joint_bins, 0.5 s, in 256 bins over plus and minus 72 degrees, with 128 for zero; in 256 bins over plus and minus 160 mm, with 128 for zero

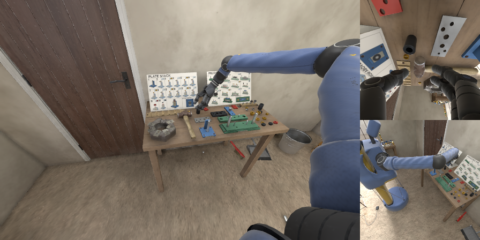R joints 114 50 -124 83 -49 45 -43, 877 -343 905, 2 59 -81, -100 4 0, 53, tips 0 -39 176, 15 37 178, -15 37 178. Torso joints 554. Base. Head -14 38. Camera 141 -27 1382, 76 -19 -62, -24 -97 0

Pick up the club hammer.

124 127 130 128 129 126 127 90 128 128 128 128 128 128 128 128 128 128 128 128 128 128 128
